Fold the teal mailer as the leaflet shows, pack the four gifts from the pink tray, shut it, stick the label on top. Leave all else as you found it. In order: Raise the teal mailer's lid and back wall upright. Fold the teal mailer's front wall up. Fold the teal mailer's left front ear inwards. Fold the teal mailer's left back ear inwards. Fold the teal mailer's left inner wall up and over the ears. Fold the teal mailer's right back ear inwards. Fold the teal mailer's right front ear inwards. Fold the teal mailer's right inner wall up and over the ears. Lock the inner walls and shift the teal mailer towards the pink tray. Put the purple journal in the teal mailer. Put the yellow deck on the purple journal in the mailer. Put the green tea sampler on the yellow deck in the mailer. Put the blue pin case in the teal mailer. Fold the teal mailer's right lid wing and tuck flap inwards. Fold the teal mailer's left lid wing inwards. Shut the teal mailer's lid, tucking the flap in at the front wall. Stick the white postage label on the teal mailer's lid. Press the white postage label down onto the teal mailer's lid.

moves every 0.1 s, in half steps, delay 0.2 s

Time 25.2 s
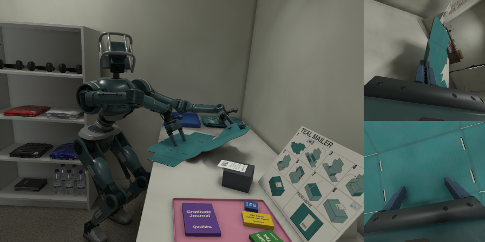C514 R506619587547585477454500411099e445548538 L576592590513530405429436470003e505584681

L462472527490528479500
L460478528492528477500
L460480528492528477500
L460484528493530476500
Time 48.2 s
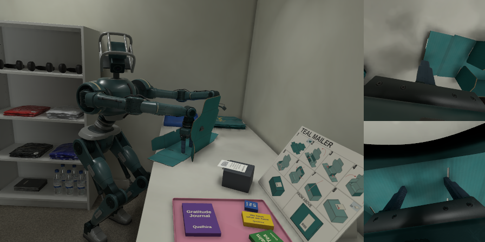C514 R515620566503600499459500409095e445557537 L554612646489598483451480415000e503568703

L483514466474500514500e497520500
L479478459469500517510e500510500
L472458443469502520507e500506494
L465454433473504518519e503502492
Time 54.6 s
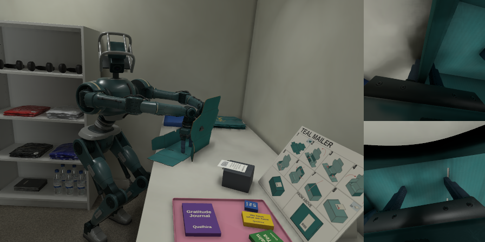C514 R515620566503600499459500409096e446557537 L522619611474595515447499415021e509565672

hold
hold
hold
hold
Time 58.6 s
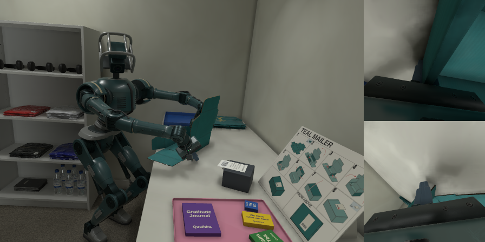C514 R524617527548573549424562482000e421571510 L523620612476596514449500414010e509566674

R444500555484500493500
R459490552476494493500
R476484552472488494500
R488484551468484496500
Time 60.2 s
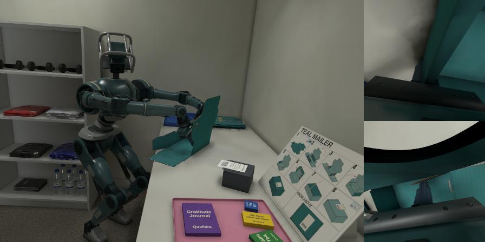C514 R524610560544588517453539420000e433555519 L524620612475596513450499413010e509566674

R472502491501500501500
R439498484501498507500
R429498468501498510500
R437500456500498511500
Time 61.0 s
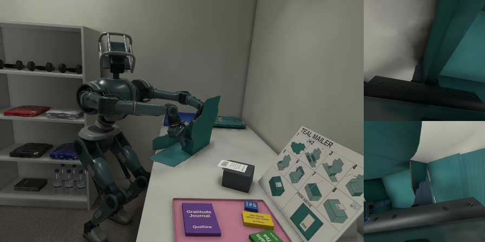C514 R506609551537591518453535419000e417553507 L524620612475596514450499413010e509566674

R410522491e424496466
R408522492496502501500e422496470
R410520497
R414514507497500500500
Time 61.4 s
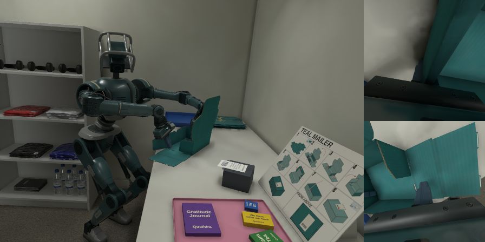C514 R486613547537592516452533418000e401553499 L524620612476596514450500414009e509566674

R418512525499500501500
R423510545
R443508568
R471506579
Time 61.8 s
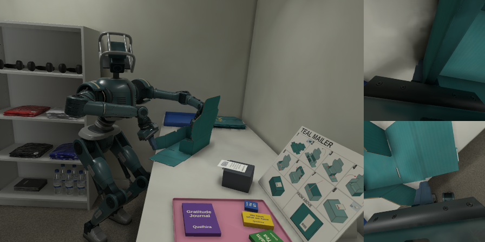C514 R467615550537592514452532418000e389554496 L524620612475596514450500414009e509566674

R514506568
R546508541e575492522
R554508492e532494510
R548506455
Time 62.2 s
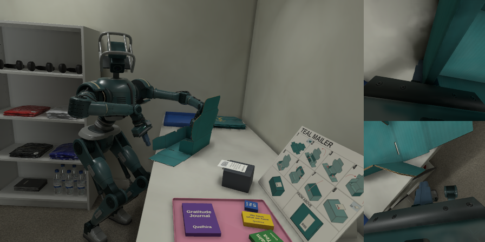C514 R464616565537592514452531418000e401553499 L524620612475596514450500414009e509565674

R556504445508498506500
R568502455514494511500
R577502475515492516500
R581502493514492517500
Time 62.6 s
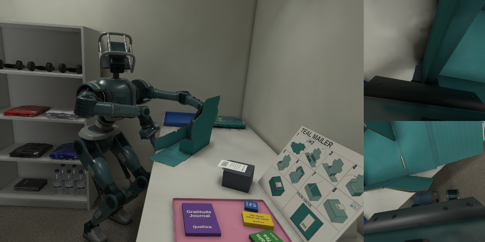C514 R475617557534593518452533419000e402554499 L524620612475596514450500414009e509566674

R578502519513492518500
R572504539508492517500
R555502561508494514500
R535502575507496510500e559498543
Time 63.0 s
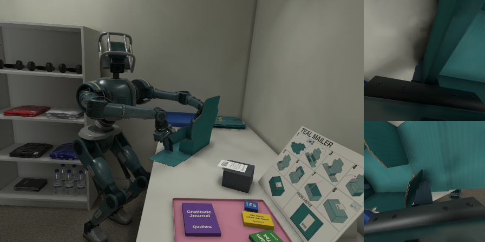C514 R491617558520594529452535419000e418557507 L524620612475596514450500414009e509566674

R508502582506498509500
R488502571503498506500
R497500514500500500500
R514496452497502494500
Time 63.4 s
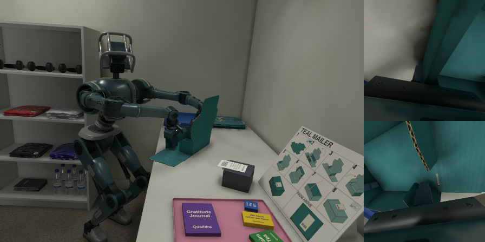C514 R496617574511594533452534419000e428556515 L524620612475596514450500414009e509566674

R508494419496504490500
R488492414493506490500
R474494411487504496500
R469498406486502503500
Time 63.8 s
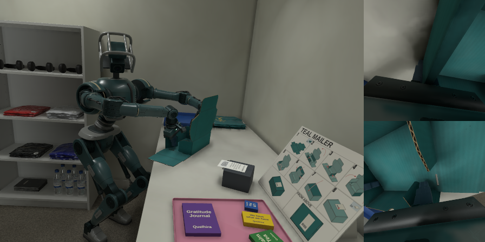C514 R496616564517594531453535419000e421556509 L524620613475596515449500414009e509566674

R468502402483500508500
R470504398480500514500e468484484
R470504398480500517500e480480491
R471504399482500515500e480486491
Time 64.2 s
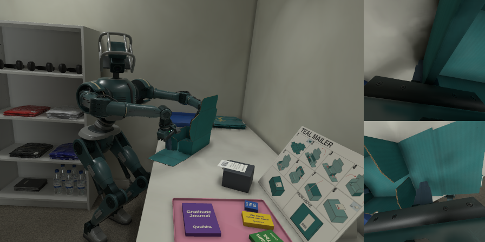C514 R489615544515597519451524416000e412553504 L524620613475596515449500414009e509566674

R470504398482500515500e482486493
R471508402482500515500e486492494
R481522432486500511500
R490538465491500506500
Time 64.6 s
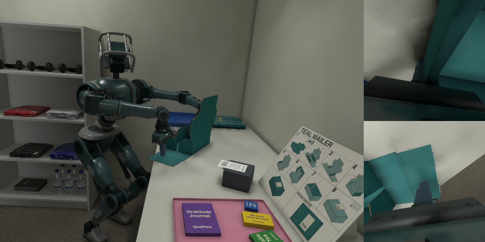C514 R482615522504600506449507414000e407550502 L524620613475596515449500414009e509566674

R499538487
R501526496499500501500
R504514499
hold
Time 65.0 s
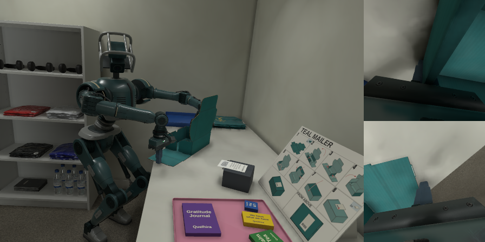C514 R480621515501600500449501414000e407553501 L524620613475596515449500414009e509566674

hold
R501508510
R500506520500498500500
R503504525
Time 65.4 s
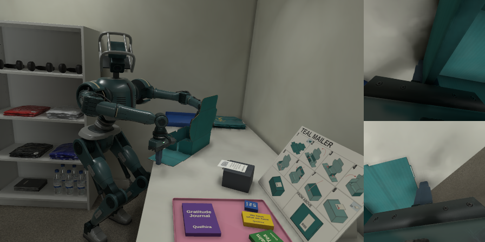C514 R480621515501600500449500414000e407552501 L524620613475596515449500414009e509566674

R508504523
R510496516
R510484513
R511474514
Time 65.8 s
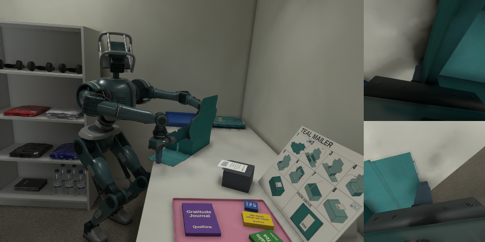C514 R479621518500600499449499414000e408552502 L524620613475596515449500414009e509566674

R513470516
R515468521
R518464524
R521462530
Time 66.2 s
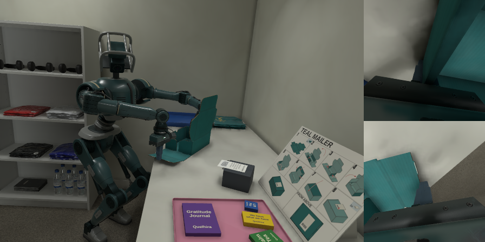C514 R480615519500600498449498414000e408550502 L524620613475596515449500414009e509566674

R524462536
R529464544
R528472540506498497500
R503494497516498493500
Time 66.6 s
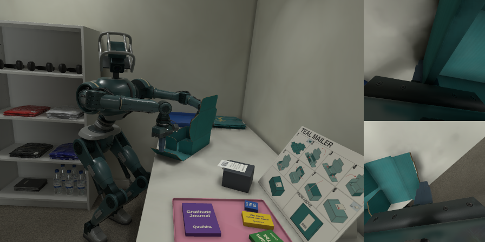C514 R483605524500600499449499414000e412546504 L524620613475596515449500414009e509566674

R475520452526500486500e428526464
R469546443533502482500e414540461
R482564465534500480500e434546473
R501564496528500483500e463544486
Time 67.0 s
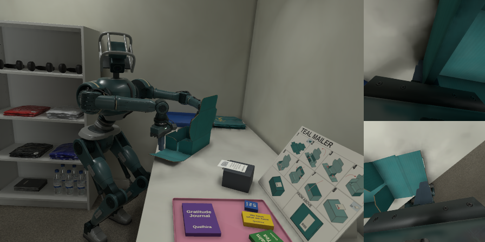C514 R480608519509599515450517415000e401550500 L524620613475596515449500414009e509566674

R513548518523500486500
R522512531526500486500
R525476537530500482510
R534458551530500482507
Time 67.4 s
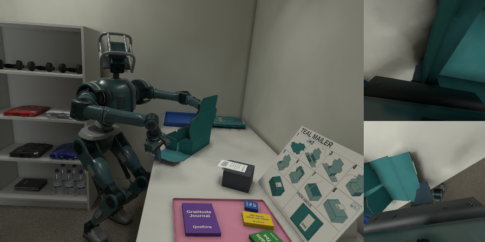C514 R480617519520592533454539420000e395558497 L524620613475596515449500414009e509566674

R538454561527500485519
R534444551517500492500
R531434551507500496529
R532438561
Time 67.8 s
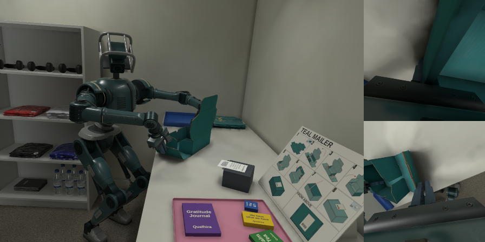C514 R486606530529582549459557429016e396559497 L524620613475596515450500414009e509566674

R532452570501500501528e538468513
R533472577e544474516
R536486582499500501526
R535504584500500500500
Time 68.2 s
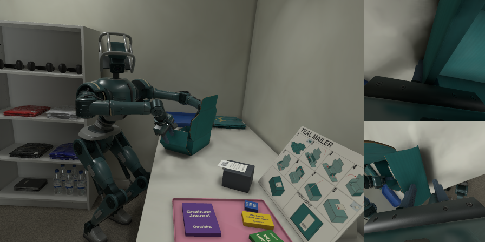C514 R492595544529582550459558430052e403553500 L524620613475596515450500414009e509566674

R532520581501500499506
R522530560500500500500
R514532540496498504494
R507530524493498507500
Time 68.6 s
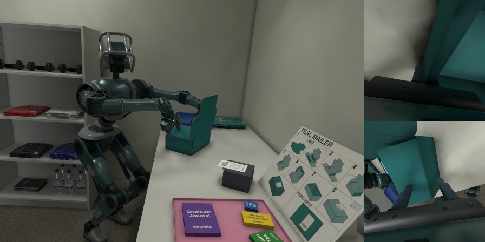C514 R498597560530581550459558430067e413553504 L524620613475596515450500414009e509566674

R506526514487498510500
R504522507480498517500
R504520507474496525500
R501520504473496530500
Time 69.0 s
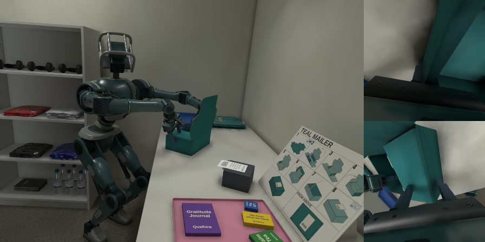C514 R499602564523587543456549424062e419551508 L524620613475596515450500414009e509566674

R501518504473496530500
R500520503473496530500e553472554
R501520501473496530500e555482558
R500522500474498528500e551494557
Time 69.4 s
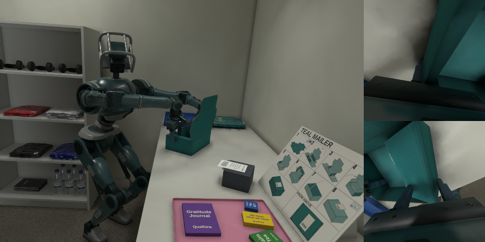C514 R498605565503597524451523416062e431546518 L524620613475596515450500414009e509566674

R497524500479498527490e544500553
R496520499491498523500
R493518496501500518484
R492520494507500513500
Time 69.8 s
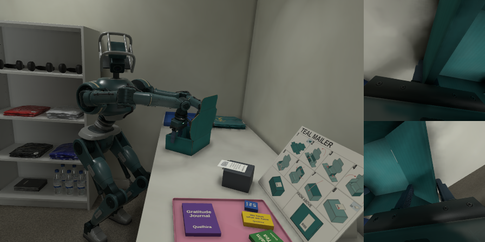C514 R497609565484598510450501413053e439546529 L524620613475596515450500414009e509566674

R493518496508500511490
R493516493507500513489
R493514496508500511490
R494514494506500509490
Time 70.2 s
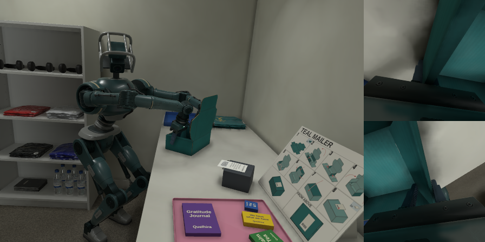C514 R495612564474596515450500413032e440549529 L524620613475596515450500414009e509566674

R493516493504500507490
R492516491501500504490
R492516491501502504490
R493524493
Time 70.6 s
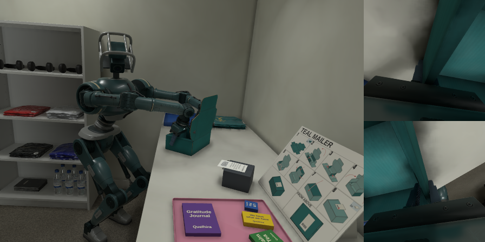C514 R494613563471594518450501413018e440551529 L524620613475596515450500414009e509566674

R493532496500500503492
R496540496
R496546499
R497544500
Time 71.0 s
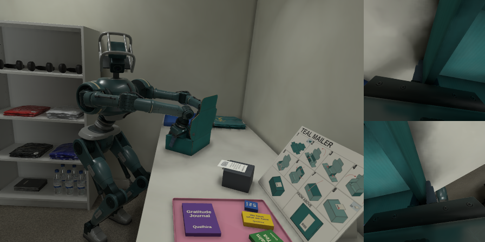C514 R493616562470594518451501413010e440553528 L524620613475596515450500414009e509566674

R494546500500502503496
hold
R493540501
hold
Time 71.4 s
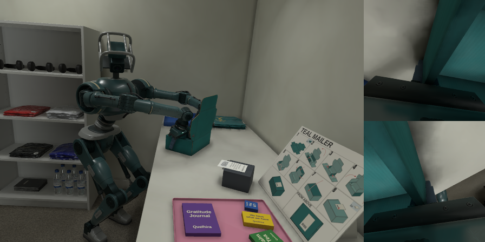C514 R493618562472595516451500413010e440553528 L524620613475596515450500414009e509566674

hold
hold
hold
R496522501503502503500 L496520504504500510500
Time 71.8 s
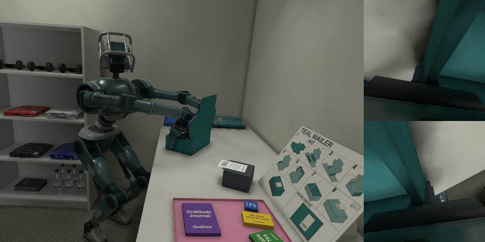C514 R493618562472595516451500413009e440554528 L524620613475596515450500414009e509566674

R499504501501500501500 L500504500501500504500
R499482501500500500500 L501482499500500503500
R499462501 L501462499
R500466500 L500466500
R500486500
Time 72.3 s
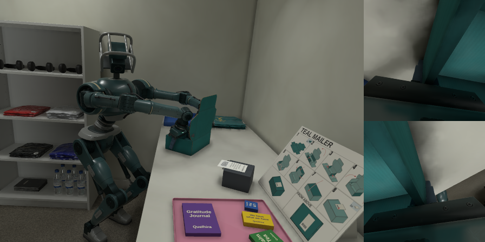C514 R493616562472594517451500413009e439551527 L524618613474595515450500414009e510564674

hold
hold
hold
hold
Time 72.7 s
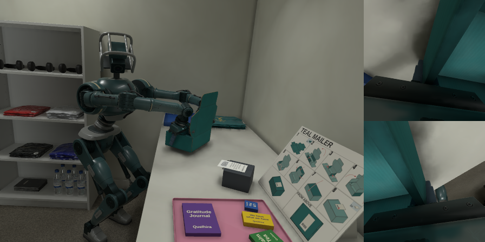C514 R493612562472594517451501413009e439550527 L524615613474595515450499414009e510564674

R501502499 L500500500
R501504499 L497498500
hold
L500500500500500500500
L500500500
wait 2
B500498502
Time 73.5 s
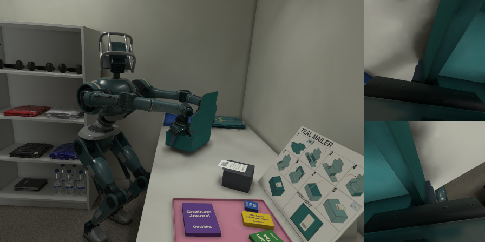C514 R493613562472595517451501413009e439551527 L524614613474596515450500413009e510563674

B501495504
B502492507
B503489509
B504486511
B504484512
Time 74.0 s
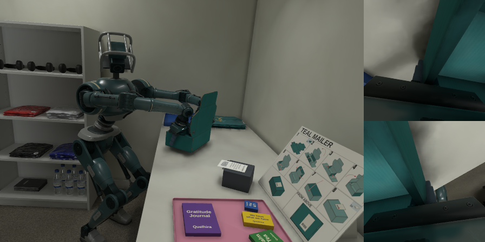C514 R493613561472595516453501412009e440551525 L523614613474596515451500413009e508563674

B504482514
B505480517
B506478519
B507475520
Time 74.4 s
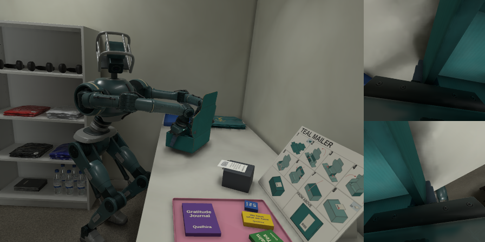C514 R494613558471595515456501410009e442551519 L522614611474596514455500411009e504563671

B507473522
B508471524
B508469525
B508468526
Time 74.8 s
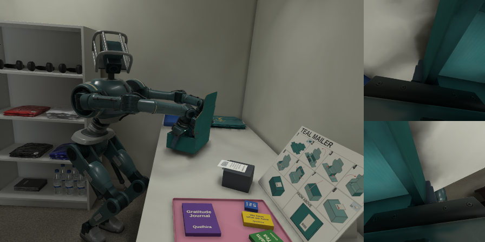C514 R496613553470595513462501408009e447551511 L520614608473596512461500408009e498563666

B509467527
B510465529
B510463530
B510462531
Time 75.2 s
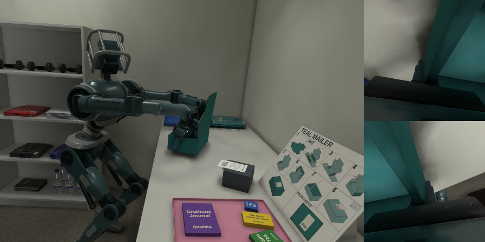C514 R498613548469595511469501405009e453551501 L518614604472596510468500405009e491563660

B510461532
B511461532
B511461532
B511461532
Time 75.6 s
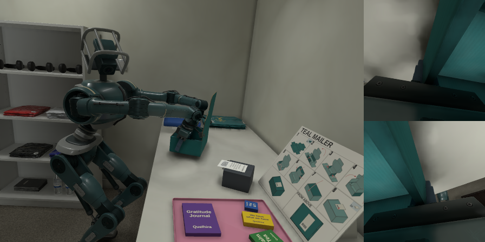C514 R501613541468595508478501402009e461551491 L516614599471596507477500403009e484563653

B511460533
B511460533
B511460533
B511460533
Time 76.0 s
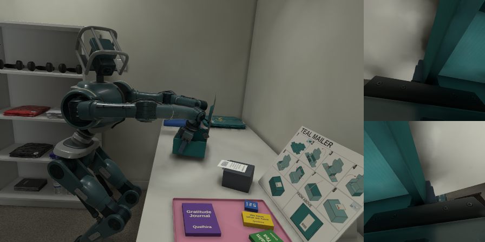C514 R506613535468595505488501401009e470551481 L515614594471596504487500401009e478563644

B511461532
B510461531
B510463530
B510463530
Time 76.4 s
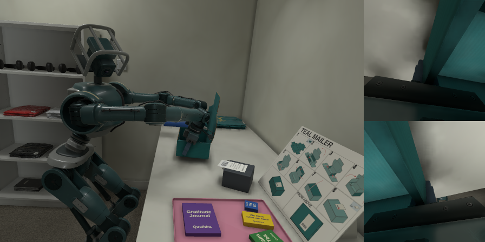C514 R511613529467595501498501400009e480551472 L514614589470596501496500400009e472563635

B509465529
B509467528
B509468527
B508469525
